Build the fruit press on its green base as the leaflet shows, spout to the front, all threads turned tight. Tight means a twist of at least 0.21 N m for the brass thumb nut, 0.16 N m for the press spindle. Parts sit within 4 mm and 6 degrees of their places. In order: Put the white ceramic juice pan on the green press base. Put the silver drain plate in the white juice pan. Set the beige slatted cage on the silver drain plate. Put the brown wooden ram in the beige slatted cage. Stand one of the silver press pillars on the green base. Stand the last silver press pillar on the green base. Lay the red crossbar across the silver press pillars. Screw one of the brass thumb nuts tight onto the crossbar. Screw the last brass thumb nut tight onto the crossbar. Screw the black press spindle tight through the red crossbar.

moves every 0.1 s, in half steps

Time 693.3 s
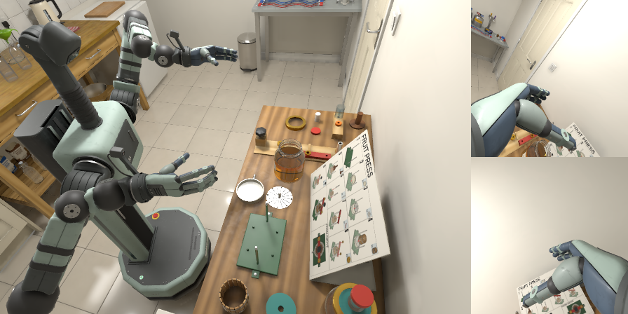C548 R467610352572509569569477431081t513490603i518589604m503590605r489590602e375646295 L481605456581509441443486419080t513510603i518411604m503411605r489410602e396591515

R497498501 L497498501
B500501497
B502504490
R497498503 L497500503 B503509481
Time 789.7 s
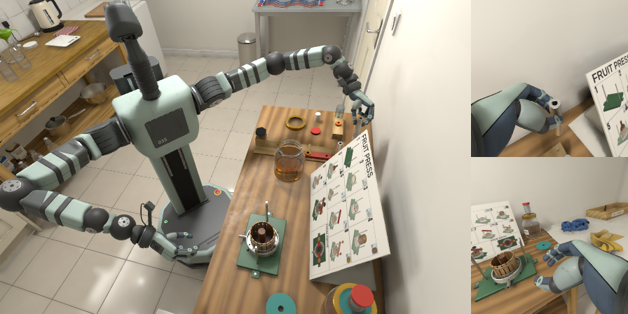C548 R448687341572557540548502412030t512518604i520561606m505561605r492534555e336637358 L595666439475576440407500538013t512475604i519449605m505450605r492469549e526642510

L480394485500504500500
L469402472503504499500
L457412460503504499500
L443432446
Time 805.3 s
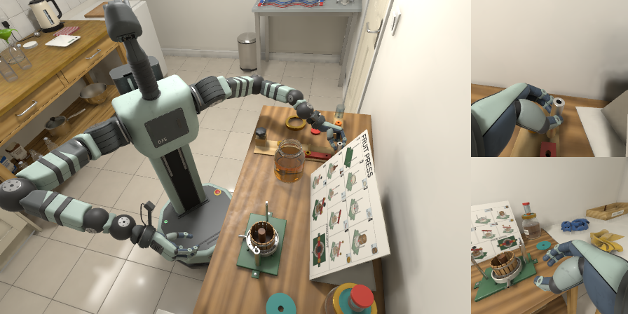C548 R448687341572557540548502412030t512518604i520561606m505561605r492534555e336636358 L584704443514558420401500483013t513475604i520450605m505450605r492468549e505678530

hold
hold
hold
hold
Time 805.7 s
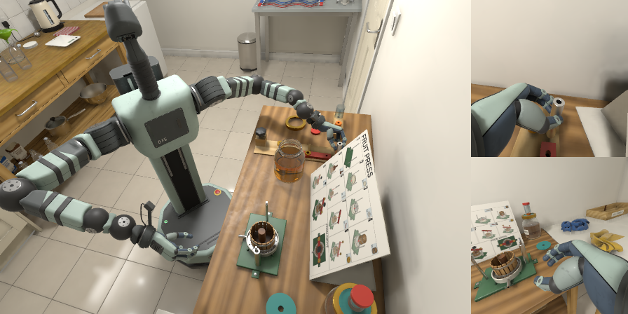C548 R448687341572557540548502412030t512518604i520561606m505561605r492534555e336636358 L584704443514558420401500483013t513475604i520450605m505450605r492468549e505678530

hold
hold
L497486501
L498470499
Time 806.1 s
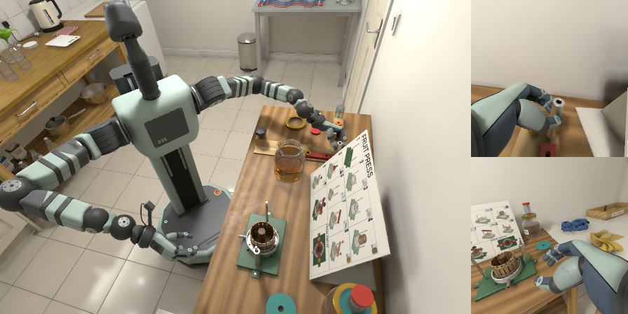C548 R448687341572557540548502412030t512518604i520561606m505561605r492534555e336636358 L584702443513558420401500483013t513475604i520450605m505450605r492468549e505677530

L492446493500504500500
L481428487500508500500
L470416477501512498500
L462410470503514499500
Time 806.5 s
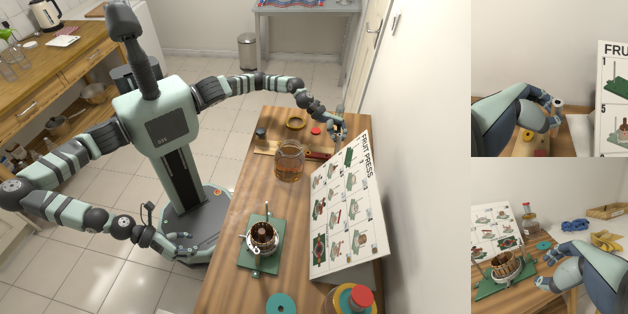C548 R448687341572557540548501412030t512518604i520561606m505561605r492534555e336636358 L580686439508559419400501490013t513475604i520450605m505450605r492468549e508673530

L457412464502516501500
L452414460502518501500
L446422454503518499500
L441434450504518499500
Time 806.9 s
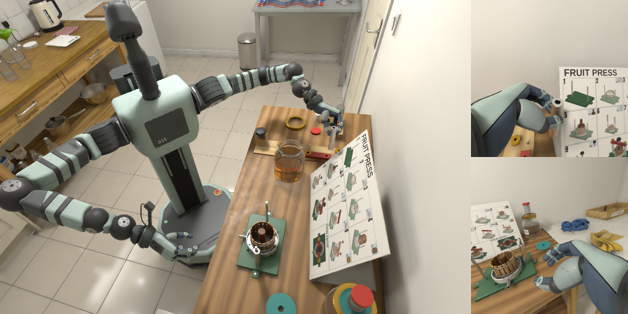C548 R448687341572557540548502412030t512518604i520561606m505561605r492534555e336636358 L569669430498560420400501503013t513475604i520450605m505450605r492468549e515664526

L435450443504520499500
L429466437503520499500
L424482433503518499500
L422492433503518499500
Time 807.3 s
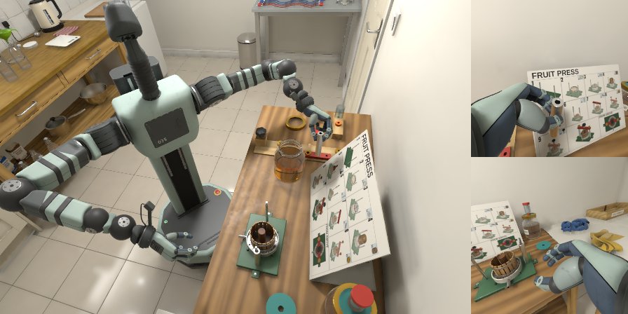C548 R448687341572557540548502412030t512518604i520561606m505561605r492534555e336636358 L553663416487563423402501517013t513475604i520450605m505450605r492468549e520655520

L422498433502518501500
L424498433502516501500
L424498433503516499500
L424496433503518499500
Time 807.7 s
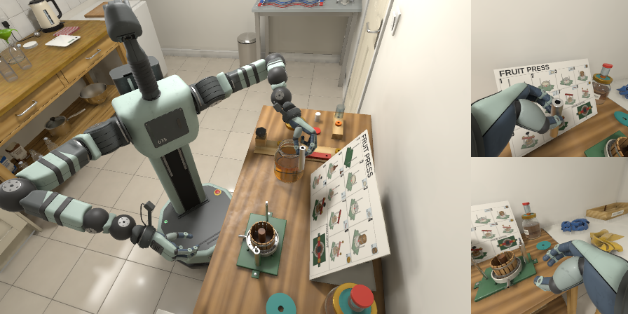C548 R448687341572557540547502412030t512518604i520561606m505561605r492534555e336636358 L536663401477564427405501530013t513475604i520450605m505450605r492468549e525644511

L422498433502518501500
L422496433500518500500
L424496433501516498500
L426498434503516499500
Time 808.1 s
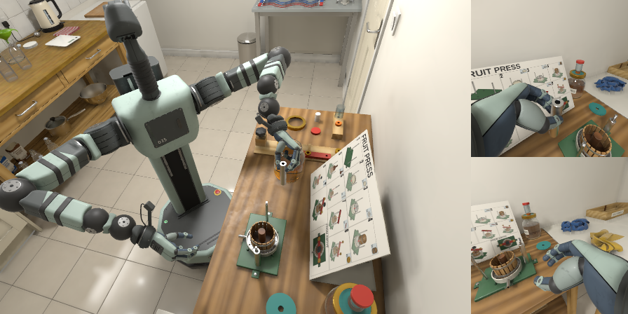C548 R448687341572557540547502412030t512518604i520561606m505561605r492534555e336636358 L519663386468565431409500542013t513475604i520450605m505450605r492468549e528631497

L432500440503516499500
L441502450502514501500
L457508464500510500500
L473516480500506500500
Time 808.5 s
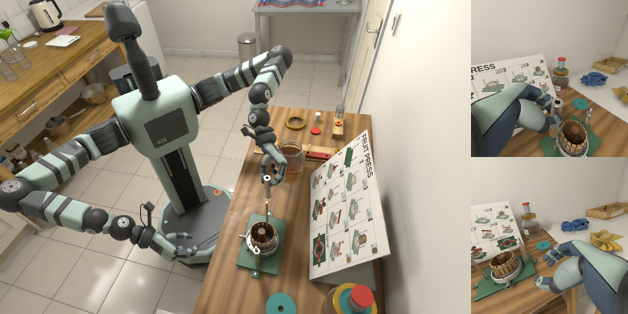C548 R448687341572557540547502412030t512518604i520561606m505561605r492534555e336636358 L507665375462566435413500550013t513475604i520450605m505450605r492468549e528623483

L488516492
L496512499
L497508501
L497506501
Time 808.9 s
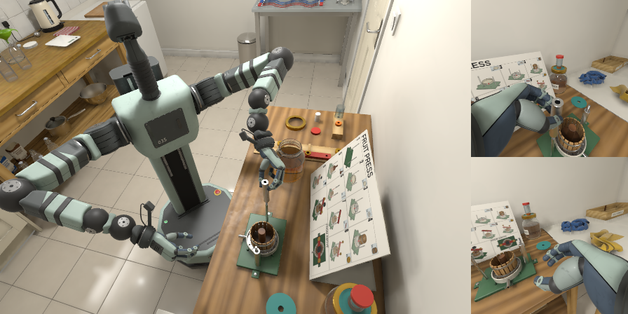C548 R448687341572557540548501412030t512518604i520561606m505561605r492534555e336636358 L506668375462566435414499550013t513475604i520450605m505450605r492468549e528623481

L499504502
hold
hold
hold
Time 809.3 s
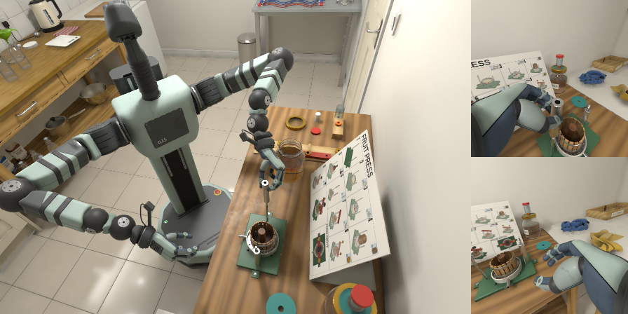C548 R448687341572557540548502412030t512518604i520561606m505561605r492534555e336636358 L506669375462566435414499550013t513475604i520450605m505450605r492468549e528624481

hold
L499500502
hold
L501500504
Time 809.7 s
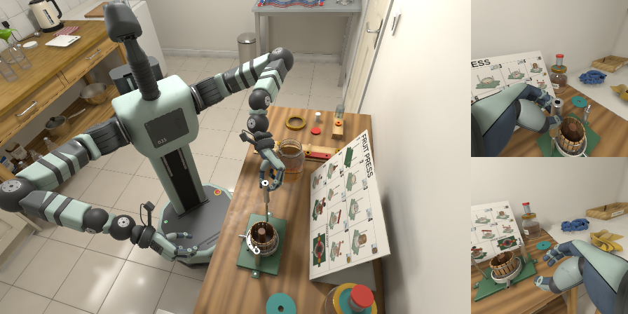C548 R448687341572557540548502412030t512518604i520561606m505561605r492534555e336636358 L506669375462566435414499550013t513475604i520450605m505450605r492468549e528624481

hold
hold
hold
hold
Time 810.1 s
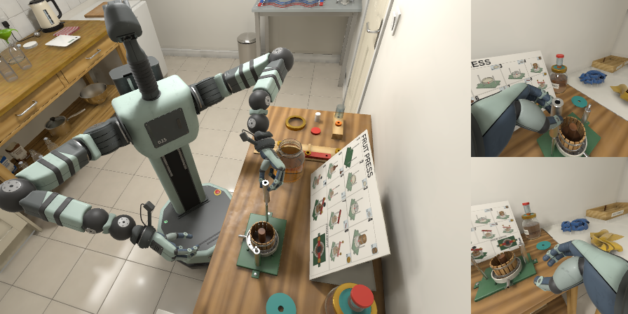C548 R448687341572557540548502412030t512518604i520561606m505561605r492534555e336636358 L506669375462566435414499550013t513475604i520450605m505450605r492468549e528624481

L499500502499500502500
L499500502499500504500
L501502503499500504500
L501504503
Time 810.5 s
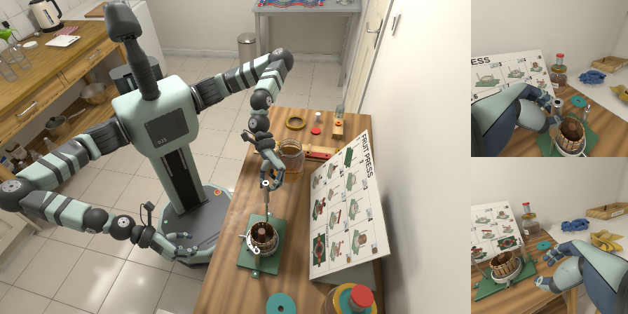C548 R448687341572557540548502412030t512518604i520561606m505561605r492534555e336636358 L506670375460565435414498551013t513475604i520450605m505450605r492468549e528625482

L501506504499500502500
L499508504
L497510501
L497510501
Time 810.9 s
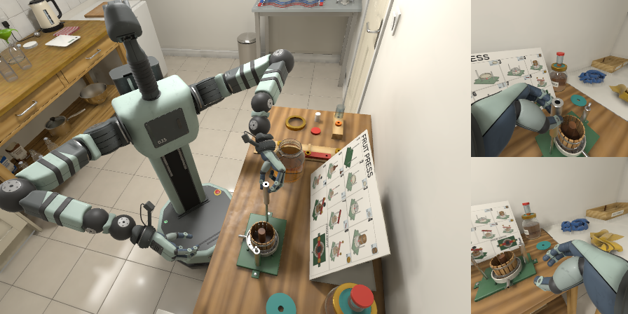C548 R448687341572557540548502412030t512518604i520561606m505561605r492534555e336636358 L506672375460564435414497550013t513475604i520450605m505450605r492468549e529626482

L499510502
L499508502
hold
hold
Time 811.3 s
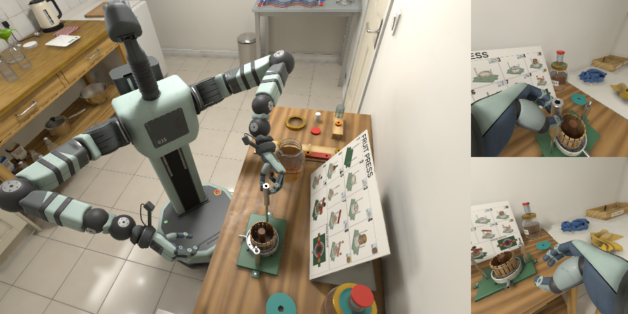C548 R448687341572557540548502412030t512518604i520561606m505561605r492534555e336636358 L507673375460564435414497551013t513475604i520450605m505450605r492468549e529627482

hold
L499508502
L499522502
L499540502
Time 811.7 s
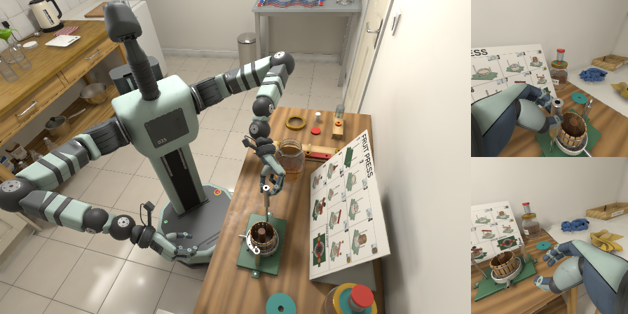C548 R448687341572557540548501412030t512518604i520561606m505561605r492534555e336636358 L507676375460564435414497550013t513475604i520450605m505450605r492468549e529628481

L499554502
L499560502
L499560502498500499500
L499558502
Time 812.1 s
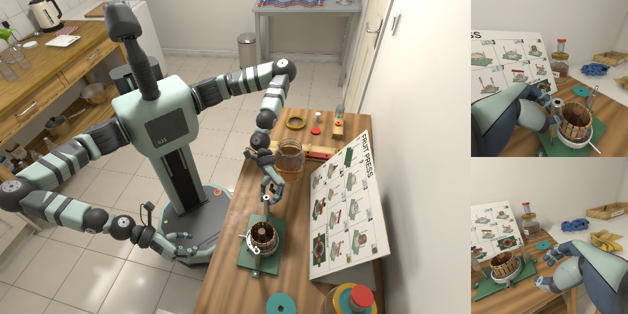C548 R448687341572557540548502412030t512518604i520561606m505561605r492534555e336636358 L506688375460564435414498551013t513475604i520450605m505450605r492468549e531634480

L501556504e506538494
L499550502e505536491
L499542502
L499532502
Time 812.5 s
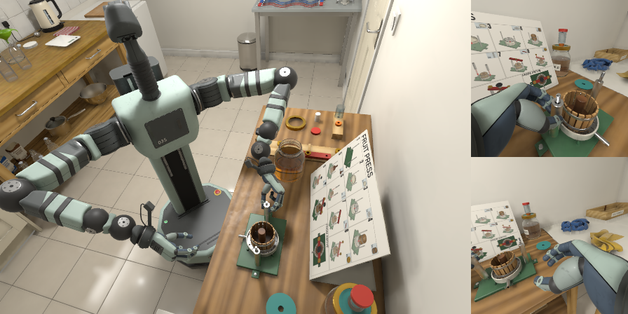C548 R448687341572557540548502412030t512518604i520561606m505561605r492534555e336637358 L507701375460564434414498550013t513475604i520450605m505450605r492468549e532641478

L499522502
L497510501
L497502501
hold
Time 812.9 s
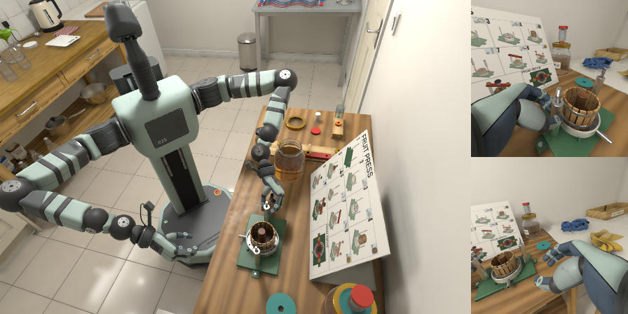C548 R448687341572557540548501412030t512518604i520561606m505561605r492534555e336637358 L506703375460564434414498550013t513475605i520450605m505450605r492468549e532643478

hold
L499498502t501484495i498508497m499508496
Lt500495499i499503499m500503499
L499496502t500501500i500499500m500499500
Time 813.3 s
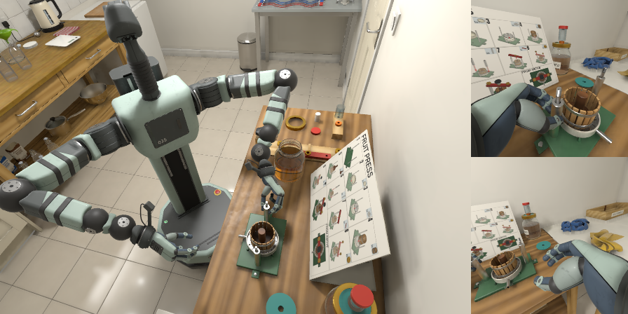C548 R448687341572557540548502412030t512518604i520561606m505561605r492534555e336637358 L507703375460564434414498550014t513476605i520449605m505450605r492468549e532643478

hold
L499486502i500499500m500499500
L499470502t500500499i500499500m500499500
L497448501t500503500i500497500m500497500
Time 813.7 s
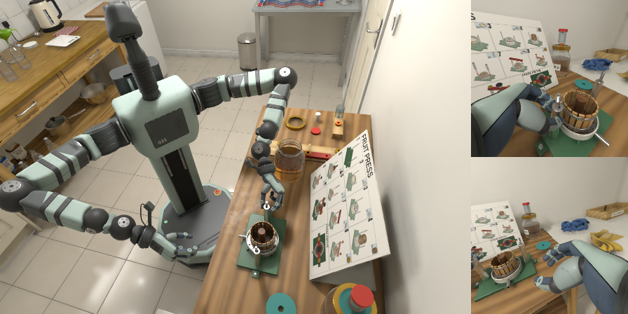C548 R448687341572557540548502412030t512518604i520561606m505561605r492534555e336637358 L507699375460564434414498550017t513478604i520447605m505448605r492468549e532641478

L499432504t500506500i500493500m500492500r500499502
L500424506t500509500i500490500m500489500r500499504
L504424512501504498500t500510500i500489500m500488500r500499505
L520432534505514491500t500510500i500488500m500488500r500499504
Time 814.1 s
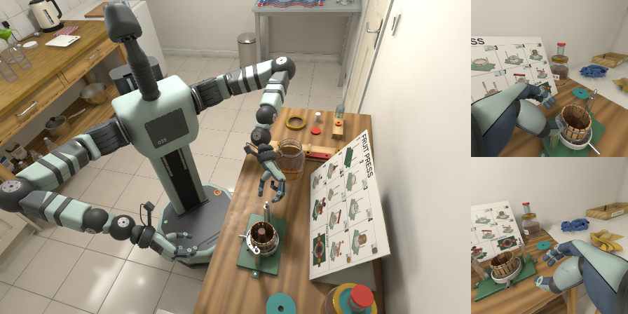C548 R448687341572557540548502412030t512518604i520561606m505561605r492534555e336637358 L507683377459565436415499553038t513487605i520436605m505436605r492467553e531633482

L534444561507522486500t500508500i500491500m500491500
L545458577507526481500
L548470582507528479500t500502500
L549482585509530480500m500499500
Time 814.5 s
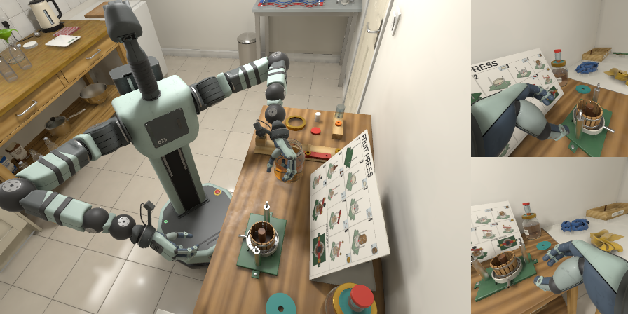C548 R448687342572557540548501412030t512518604i520561606m505561605r492534555e336637358 L518675394458574448428507569051t513493605i520429605m505429605r492467555e528639503

L549490585509530480500
L549494585510530478500
L549496585510530478500
L546496586507530479500
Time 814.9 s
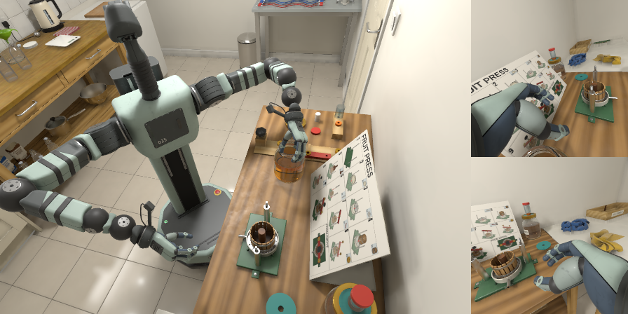C548 R448687341572557540548502412030t512518604i520561606m505561605r492534555e336637358 L529674413460584462446512584051t513493605i520429605m505429605r492467555e523650516

L546496586507530479500
L548498587510530478500
L549498585510530478500
L548500582510530478500
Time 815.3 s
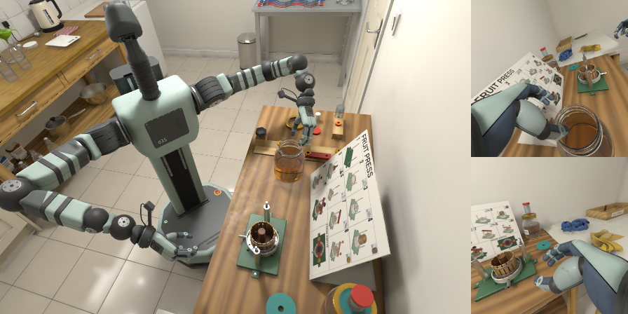C548 R448687341572557540548502412030t512518604i520561606m505561605r492534555e336637358 L540674432467591476468514594051t513493605i520429605m505429605r492467555e520655520

L543502578510530478500
L533508562508524482500e504482499
L523512544507520486500e501476504
L518516534506518487500e498474506
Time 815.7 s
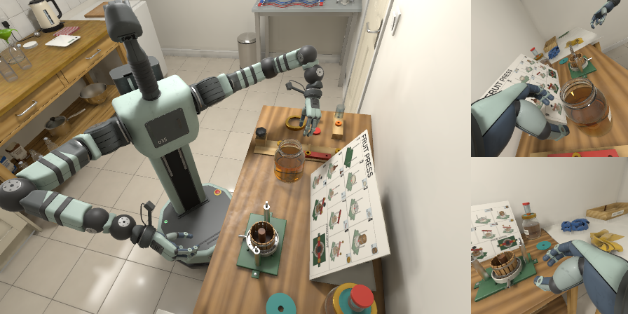C548 R448687341572557540548501412030t512518604i520561606m505561605r492534555e336637358 L548676445475596486487511598051t513493605i520429605m505429605r492467555e520652521

L517526531505518485500e497482508
L517544531507524481500e500490506
L514564528509528480500
L507582517510530478500
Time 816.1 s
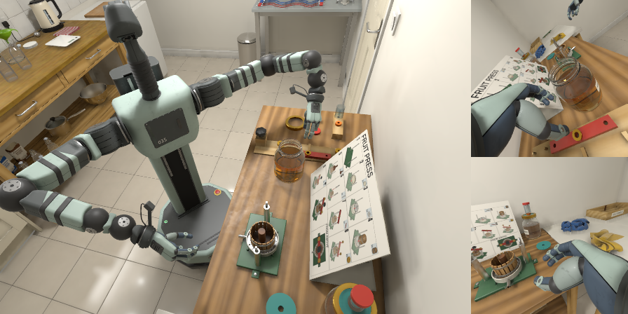C548 R448687341572557540548502412030t512518604i520561606m505561605r492534555e336637358 L552688451486599494507507600051t513493605i520429605m505429605r492467555e520650522

L501590509508528477500
L498588506507524481500
L499574504505520485500
L499554502503512491500
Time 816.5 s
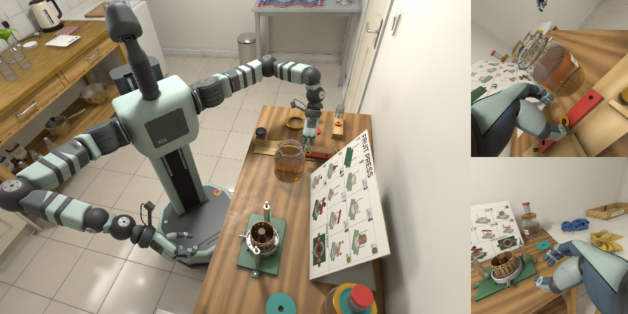C548 R448687341572557540548501412030t512518604i520561606m505561605r492534555e336637358 L552706452498600500525500597051t513493605i520429605m505429605r492467555e519651522

L497538501502506494500
L497524501
L497514501
L497508501
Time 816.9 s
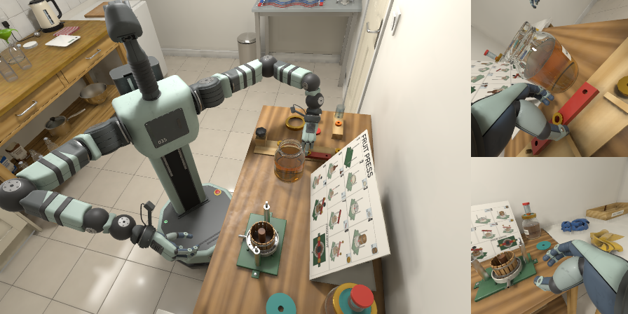C548 R448687341572557540548501412030t512518604i520561606m505561605r492534555e336637358 L552711452500600501526499597051t513493605i520429605m505429605r492467555e519652522

L497504501
L497502501
hold
hold
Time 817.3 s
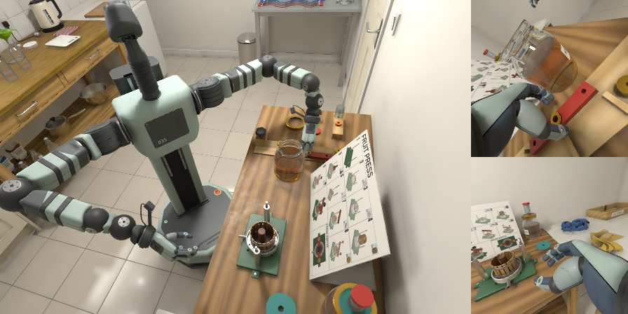C548 R448687341572557540548502412030t512518604i520561606m505561605r492534555e336637358 L552712452500600501526499597051t513493605i520429605m505429605r492467555e519652522

hold
hold
hold
L498498499
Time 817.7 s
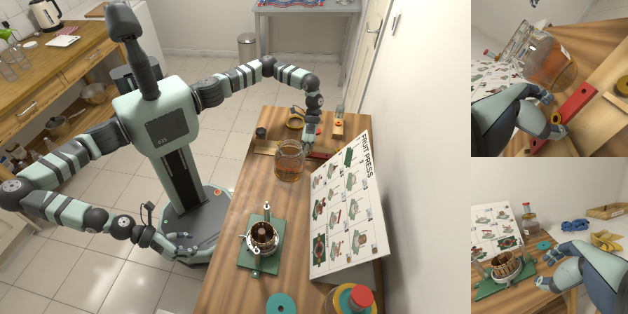C548 R448687341572557540548502412030t512518604i520561606m505561605r492534555e336637358 L552712452500600501526499597051t513493605i520429605m505429605r492467555e519652522

hold
hold
hold
L501506498t500497500i499503500m500503500
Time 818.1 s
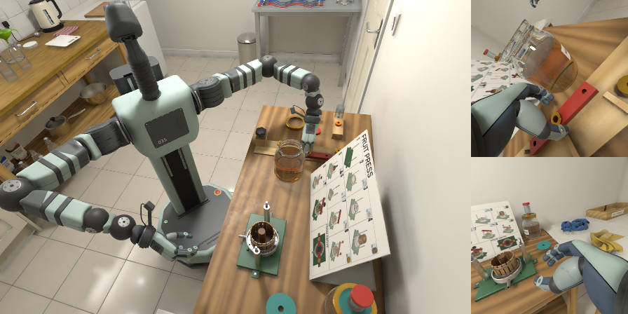C548 R448687341572557540548502412030t512518604i520561606m505561605r492534555e336637358 L552712452500600501526499597051t513493605i520429605m505429605r492467555e519652522

L501516496499502497500t500495500i499505500m500505500
L501524498i500505500m500505500
L498526499t500496500i500505500m500505500
L497524501t500496500i500505500m500505500
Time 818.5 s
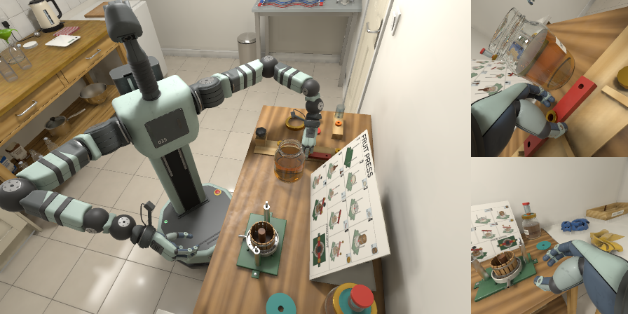C548 R448687341572557540548502412030t512518604i520561606m505561605r492534555e336637358 L553718452501600501527499596040t513488605i520435605m505435605r492467555e520652522

L497518501t500496500i500505500m500505500
L497510501t500496500i500505500m500505500
Lt500496500i500505500m500505500
Lt500495500i500505500m500505500
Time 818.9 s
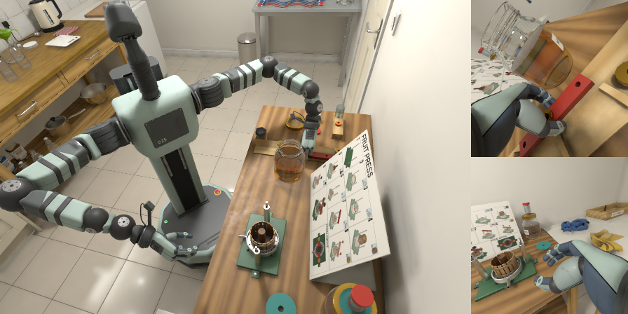C548 R448687341572557540548501412030t512518604i520561606m505561605r492534555e336637358 L553719452501600500527499596033t513485605i520439605m505440605r492467555e520652522

Lt500495500i500500499m500505500
Lt500495500m500505500
Lt500494500i500499500m500505500
Lt500497500m500500499
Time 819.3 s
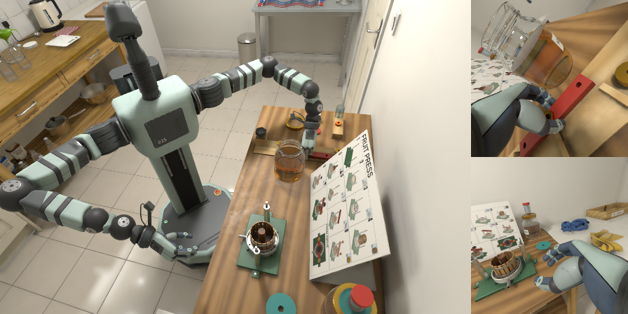C548 R448687341572557540548501412030t512518604i520561606m505561605r492534555e336637358 L553719452501600500527499596028t513483605i520439605m505445606r492467555e520652521

Lt501488498i500504500m500505498
Lt502478494i499510498m500510496r500500498
Lt503471489i498513496m499514494
Lm499515494r500500497
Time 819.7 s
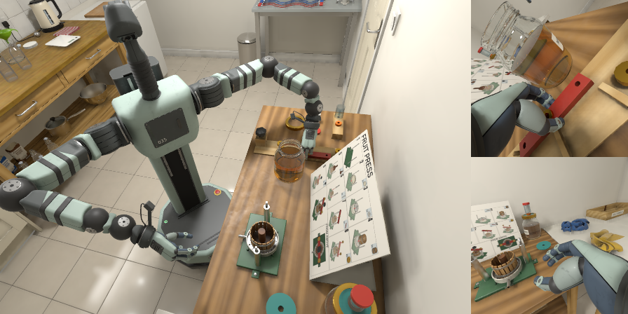C548 R448687341572557540548501412030t512518604i520561606m505561605r492534555e336637358 L553719452501600501527499596022t513479604i519444604m505444605r492467553e520652521

Lt502472489i499511497m499517493
L498500499r500502496
Lm499513495
hold
